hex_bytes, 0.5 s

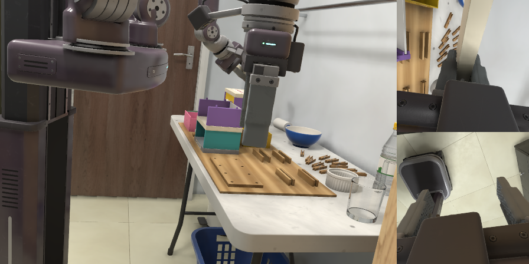R 83 103 495, 0 100 0, -8 0 -100, 94. L 185 101 1332, 72 58 38, 59 -80 10, 20. Base. Camera 1124, 3 23 97, 99 -11 0

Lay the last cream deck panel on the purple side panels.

7FF7FB7FE80080080000089D55B63540268F779FFF800800800
